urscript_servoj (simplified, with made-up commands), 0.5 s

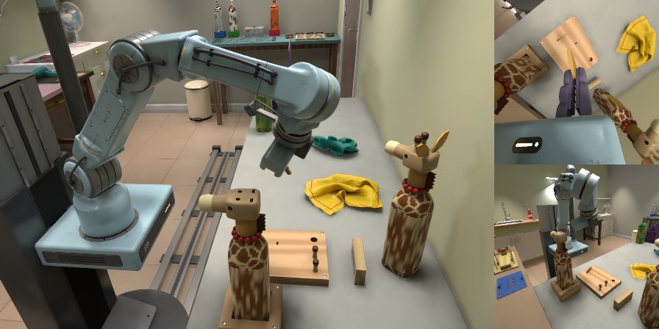R joints 24 35 7 68 -29 124 -42, 564 -122 313, -27 41 -87, 37 88 30, 3. Torso joints 437. Camera 603 -761 666, -14 86 -49, 99 13 -6
servoj([0.4124, 0.6193, 0.1199, 1.1860, -0.5004, 2.1586, -0.7257])
rq_move(246)
set_torso([0.437])

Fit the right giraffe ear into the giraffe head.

servoj([0.4834, 0.5966, 0.0502, 1.1559, -0.3213, 2.2103, -0.5312])
rq_move(255)
